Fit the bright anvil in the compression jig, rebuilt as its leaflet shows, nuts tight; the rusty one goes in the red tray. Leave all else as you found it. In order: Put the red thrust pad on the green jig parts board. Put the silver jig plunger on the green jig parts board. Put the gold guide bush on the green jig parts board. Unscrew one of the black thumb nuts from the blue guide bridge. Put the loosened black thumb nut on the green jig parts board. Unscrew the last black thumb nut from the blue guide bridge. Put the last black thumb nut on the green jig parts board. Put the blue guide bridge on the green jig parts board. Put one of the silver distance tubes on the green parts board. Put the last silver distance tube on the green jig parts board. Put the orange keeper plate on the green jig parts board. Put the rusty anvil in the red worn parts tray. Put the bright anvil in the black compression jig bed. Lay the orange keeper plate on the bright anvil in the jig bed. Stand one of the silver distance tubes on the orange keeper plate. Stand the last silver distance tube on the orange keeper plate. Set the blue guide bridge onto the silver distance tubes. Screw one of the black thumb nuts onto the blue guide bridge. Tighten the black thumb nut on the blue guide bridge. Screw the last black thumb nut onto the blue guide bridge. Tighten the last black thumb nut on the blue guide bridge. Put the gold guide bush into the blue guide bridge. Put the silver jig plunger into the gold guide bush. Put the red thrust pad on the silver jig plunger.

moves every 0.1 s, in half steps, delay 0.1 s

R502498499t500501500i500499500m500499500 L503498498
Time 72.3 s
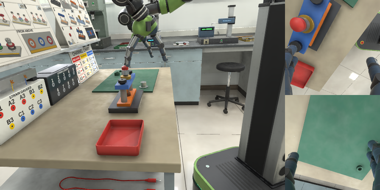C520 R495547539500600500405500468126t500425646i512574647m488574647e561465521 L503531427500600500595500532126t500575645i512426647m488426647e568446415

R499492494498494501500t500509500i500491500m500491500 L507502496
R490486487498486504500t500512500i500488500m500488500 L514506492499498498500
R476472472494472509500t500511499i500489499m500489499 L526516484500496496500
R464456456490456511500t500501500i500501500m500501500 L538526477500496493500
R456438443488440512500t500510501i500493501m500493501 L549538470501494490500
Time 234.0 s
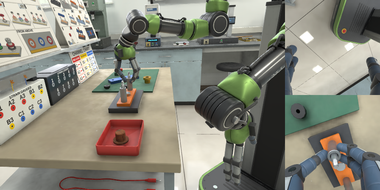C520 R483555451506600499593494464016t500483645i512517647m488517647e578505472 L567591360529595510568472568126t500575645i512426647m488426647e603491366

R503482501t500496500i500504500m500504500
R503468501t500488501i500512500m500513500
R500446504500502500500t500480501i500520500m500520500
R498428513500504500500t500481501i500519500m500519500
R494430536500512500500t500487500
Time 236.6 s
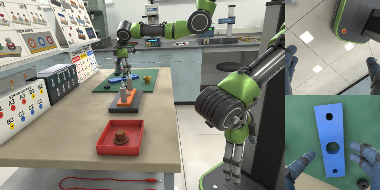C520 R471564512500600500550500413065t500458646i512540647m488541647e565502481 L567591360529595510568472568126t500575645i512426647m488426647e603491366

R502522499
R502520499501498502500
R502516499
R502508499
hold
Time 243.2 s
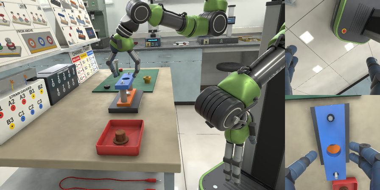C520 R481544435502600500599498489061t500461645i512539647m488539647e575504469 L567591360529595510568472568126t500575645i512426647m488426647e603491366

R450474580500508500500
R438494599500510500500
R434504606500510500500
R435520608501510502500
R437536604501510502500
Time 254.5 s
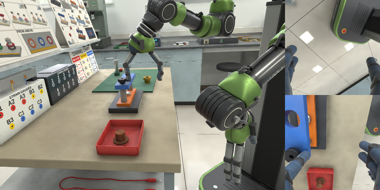C520 R499545416500600500600500503091t500449647i512558647m488558647e582505470 L567591360529595510568472568126t500575645i512426647m488426647e603490366

R462498481t500491499
Rt500498500
Rt500501500
hold
hold
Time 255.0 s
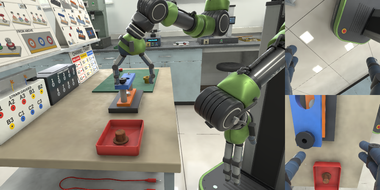C520 R492545411500600500600500503101t500440646i512558647m488558647e576504464 L567591360529595510568472568126t500575645i512426647m488426647e604491366

R495498519
R493500542
R505500565
R524500574
R545500566
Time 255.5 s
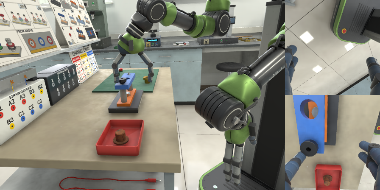C520 R491544416500600499600500503103t500438645i512558647m488558647e578505467 L567591360529595510568472568126t500575645i512426647m488426647e603491366

R558498544t500509502
R550498502t500511502
R533498466
R502500438t500501500
R477500427t500498500
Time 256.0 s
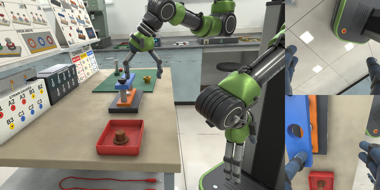C520 R500544423499600500600501503098t500443646i512558647m488558647e586506473 L567591360529595510568472568126t500575645i512426647m488426647e603491366

R457500437
R450500460t500491499
R456498501t500491499
R475498536t500498500
R504498563
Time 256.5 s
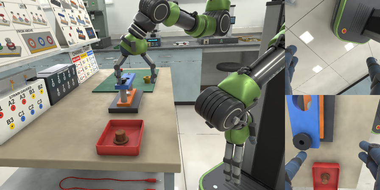C520 R492545412500600500600500503100t500440646i512558647m488558647e576504465 L567591360529595510568472568126t500575645i512426647m488426647e603491366

R526498573t500502500
R546498563t500504500
R556500541t500510502
R550500502t500511502
R531500467
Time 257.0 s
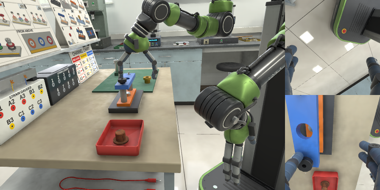C520 R496545425500600499600500503103t500437645i512558647m488558647e585506472 L567591360529595510568472568126t500575645i512426647m488426647e604491366

R502500438t500501500
R477500427t500498500
R459498436
R450498460t500491499
R456498501t500492499
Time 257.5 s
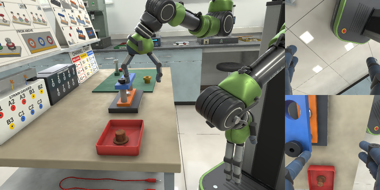C520 R497545413500600500600500503094t500447647i512558647m488558647e580505468 L567591360529595510568472568126t500575645i512426647m488426647e603490366

R475498536t500498499
R504496563
R526498573t500501500
R546500563
R556500541t500510502
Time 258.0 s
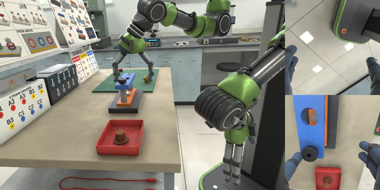C520 R492545420500600500600500503108t500433644i512558647m488558647e580505469 L567591360529595510568472568126t500575645i512426647m488426647e604491366

R550498502t500512503
R531498467
R502500438t500501500
R477500427t500498500
R460498438t500495499
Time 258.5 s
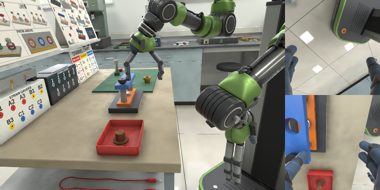C520 R500545420500600500600500503095t500445646i512558647m488558647e585506472 L567591360529595510568472568126t500575645i512426647m488426647e603491366

R450498460t500490499
R456498501t500492498
R475498536t500498500
R504498563t500501500
R526498573
